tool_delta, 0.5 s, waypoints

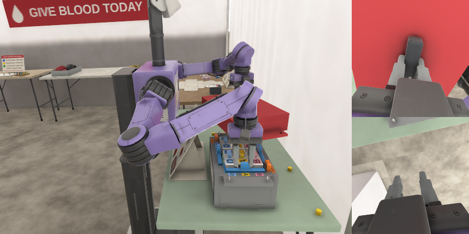R 190 407 647, 0 100 0, 100 0 -8, 36. L 279 331 1043, 0 100 1, -97 0 -24, 24. Base. Camera 724, -2 36 93, 100 5 0

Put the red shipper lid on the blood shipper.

R500500500500500500500 L573535543500501535477 B500500500
